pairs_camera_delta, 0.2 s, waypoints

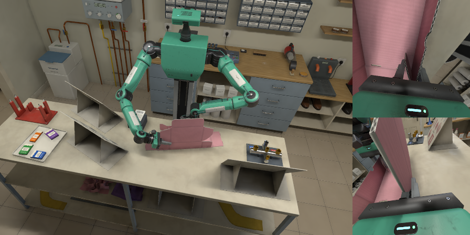R -46 172 1586, 92 22 32, 8 70 -71, 3. L 123 93 1739, -4 72 69, -9 -69 72, 30. Base. Camera 1308, 4 -72 -70

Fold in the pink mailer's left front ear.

R: position x=+1 y=+4 z=+5 rotation rx=+0.5 ry=+0.0 rz=+0.5 grip=-2 | L: position x=+3 y=+1 z=-23 rotation rx=+0.1 ry=+0.0 rz=+0.0 grip=+40 | base forward=+0 left=+0 turn_left=+0.0
